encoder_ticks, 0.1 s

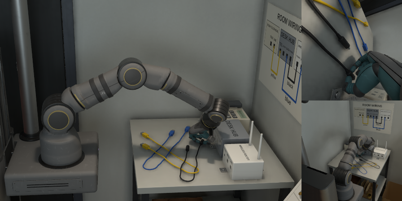R joints -5 55 -7 66 -135 -78 12, 555 119 1, 36 29 -89, -76 64 -10, 5, tips 14 25 91, 15 49 92, 5 36 62. Torso joints 518. Base. Camera 220 -1265 767, 9 92 -39, 100 -9 2
1991,2669,1965,2803,513,1164,2186,5,14,25,91,15,49,92,5,36,62,518,0,0,2048

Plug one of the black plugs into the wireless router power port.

1991,2671,1965,2801,513,1165,2185,0,15,32,88,16,44,89,5,36,59,518,0,0,2048
